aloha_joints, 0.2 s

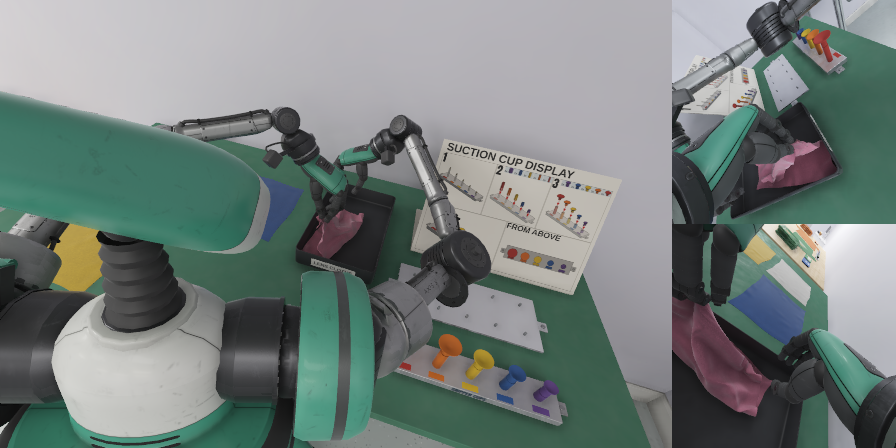R joints 88 54 -54 76 106 -85 -51, 595 -274 110, 2 5 -100, 32 95 5, 33, tips 15 23 124, 22 71 126, 3 71 126, -13 71 122, -27 73 109. L joints 116 -1 -87 71 123 -66 -39, 438 -212 144, 1 -1 -100, 32 95 0, 0, tips 16 -42 125, 23 -54 126, 4 -50 126, -12 -47 122, -28 -49 109. Torso joints 161. Base. Camera -119 -159 619, 74 -11 -67, -4 -99 11
[2.027, -0.016, -1.515, 1.243, 2.148, -1.158, -0.677, 0.00, 0.016, -0.042, 0.125, 0.023, -0.054, 0.126, 0.004, -0.050, 0.126, -0.012, -0.047, 0.122, -0.028, -0.049, 0.109, 1.535, 0.946, -0.936, 1.322, 1.858, -1.489, -0.890, 0.35, 0.015, 0.023, 0.124, 0.022, 0.071, 0.126, 0.003, 0.071, 0.126, -0.013, 0.071, 0.122, -0.027, 0.073, 0.109, 0.161, 0.000, 0.000, 0.000]

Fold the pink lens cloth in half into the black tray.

[2.017, 0.002, -1.521, 1.275, 2.138, -1.144, -0.669, 0.00, 0.017, -0.063, 0.117, 0.020, -0.042, 0.121, 0.005, -0.042, 0.122, -0.012, -0.047, 0.122, -0.028, -0.050, 0.109, 1.481, 0.978, -0.927, 1.369, 1.873, -1.448, -0.895, 0.34, 0.015, 0.023, 0.125, 0.021, 0.071, 0.126, 0.004, 0.070, 0.126, -0.013, 0.071, 0.122, -0.027, 0.073, 0.109, 0.161, 0.000, 0.000, 0.000]
